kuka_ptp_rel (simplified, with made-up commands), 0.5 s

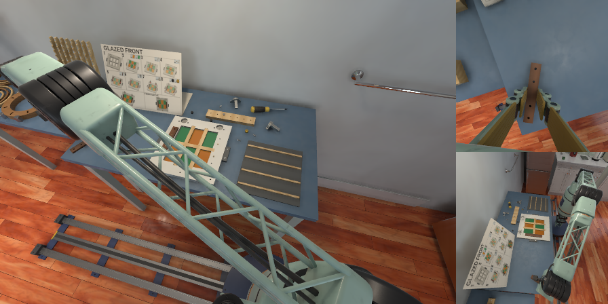R joints -68 74 35 0 71 95, 431 1020 884, 0 0 -100, -44 -90 0, 27. Torso joints 164. Base. Camera 49 227 1581, 55 14 -82, 24 -97 0

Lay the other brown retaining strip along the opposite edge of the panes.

PTP_REL {A1 0.38, A2 -4.65, A3 5.29, A4 -0.01, A5 -0.74, A6 -0.88}
GRIP(18.9)
